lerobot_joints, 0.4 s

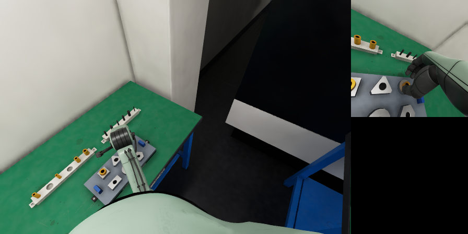R joints -3 6 118 -1 -86 0, 590 43 89, 2 0 -100, 100 4 2, 33, tips 20 30 149, 31 82 150, 8 82 150, -13 49 75. Torso joints 664. Base. Camera 100 -32 819, 58 -26 -77, -41 -91 0
{"j1.pos": -2.9, "j2.pos": 5.8, "j3.pos": 118.0, "j4.pos": -0.5, "j5.pos": -85.6, "j6.pos": 0.3, "grip.pos": 29, "thumb_x.pos": 19.9, "thumb_y.pos": 29.8, "thumb_z.pos": 148.6, "index_x.pos": 31.3, "index_y.pos": 82.2, "index_z.pos": 149.8, "middle_x.pos": 8.5, "middle_y.pos": 82.0, "middle_z.pos": 149.8, "ring_x.pos": -13.4, "ring_y.pos": 48.7, "ring_z.pos": 75.0, "t1.pos": 664.2, "forward.pos": 0.0, "left.pos": 0.0, "turn_left.pos": 0.0}

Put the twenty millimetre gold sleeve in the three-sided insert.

{"j1.pos": -11.5, "j2.pos": 10.1, "j3.pos": 113.2, "j4.pos": 0.3, "j5.pos": -85.7, "j6.pos": -1.1, "grip.pos": 29, "thumb_x.pos": 20.0, "thumb_y.pos": 30.0, "thumb_z.pos": 148.6, "index_x.pos": 30.3, "index_y.pos": 81.8, "index_z.pos": 149.8, "middle_x.pos": 8.4, "middle_y.pos": 82.2, "middle_z.pos": 149.7, "ring_x.pos": -13.4, "ring_y.pos": 48.4, "ring_z.pos": 79.1, "t1.pos": 664.2, "forward.pos": 0.3, "left.pos": 0.0, "turn_left.pos": 0.0}
